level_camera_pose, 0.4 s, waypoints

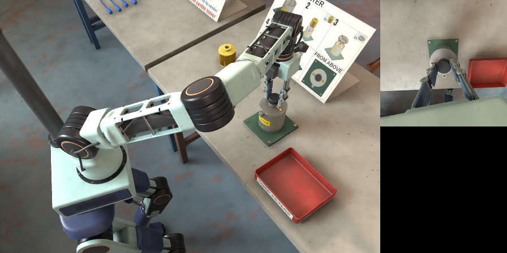R 194 840 725, 0 100 0, 71 0 -70, 38. Base. Camera 995, -8 80 59, 99 10 0
R548710431500600500571500430038 B500500500

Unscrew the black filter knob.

R548709431500600500574500433049
